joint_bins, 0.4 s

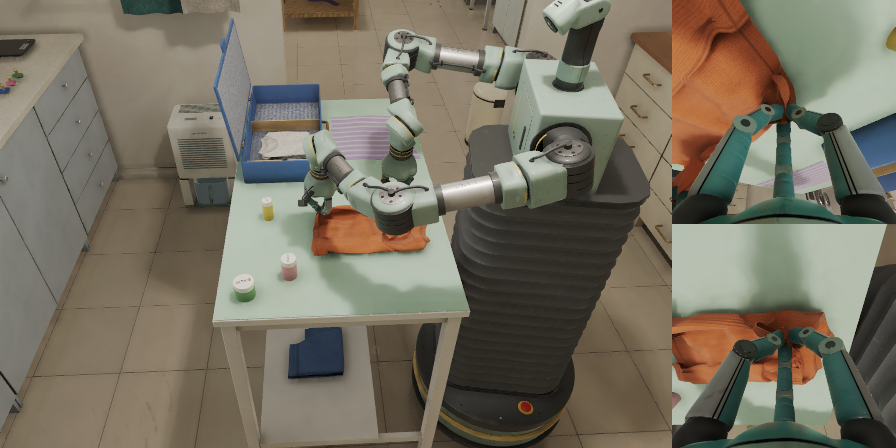R joints 97 8 -105 111 122 -99 -28, 393 -4 929, 3 -14 -99, -94 34 -7, 4, tips 0 -5 148, 11 8 148, -9 7 148. L joints 76 16 -79 71 110 -97 -93, 594 36 891, 4 -21 -98, 100 9 2, 3, tips 0 10 148, 7 -4 149, -9 -6 149. Torso joints 377. Base. Camera 403 1185 1855, 10 -74 -66, -99 -13 -1

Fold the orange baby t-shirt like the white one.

127 107 124 111 134 124 133 0 128 128 128 128 128 128 128 128 128 120 141 137 138 124 141 117 0 128 128 128 128 128 128 128 128 128 128 128 128 128
